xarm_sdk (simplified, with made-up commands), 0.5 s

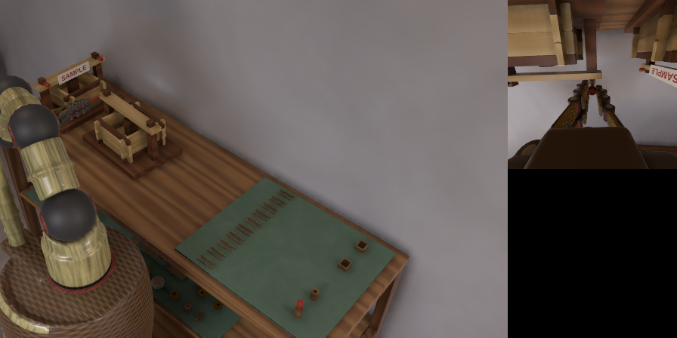R 499 609 978, 100 -8 0, 8 100 -1, 15. Base. Camera -433 -887 2161, 60 45 -66, 63 -77 5
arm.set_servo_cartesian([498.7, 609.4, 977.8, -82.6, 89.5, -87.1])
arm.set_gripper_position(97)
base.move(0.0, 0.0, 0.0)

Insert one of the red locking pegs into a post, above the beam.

arm.set_servo_cartesian([506.4, 608.8, 978.6, -87.5, 89.5, -92.0])
arm.set_gripper_position(60)
base.move(0.0, 0.1, 0.0)
